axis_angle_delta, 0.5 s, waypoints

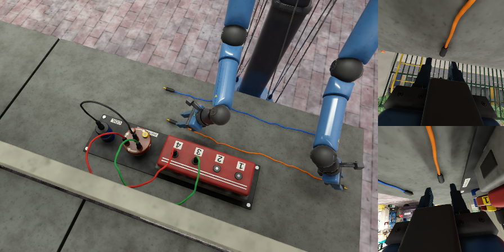R 497 -314 64, -6 -67 -74, 100 -9 0, 40. L 560 356 63, 3 67 -75, -100 4 0, 40. Base. Camera 929 -177 1007, -40 -10 -91, -30 95 3

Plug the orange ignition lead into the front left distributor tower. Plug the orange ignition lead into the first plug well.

right position: -0.3 -3.9 -4.5; rotation: 0.36 -0.93 0.00 0.7
left position: -0.3 2.8 -4.3; rotation: 0.01 0.04 -1.00 1.8
base: 0.0 0.0 0.0
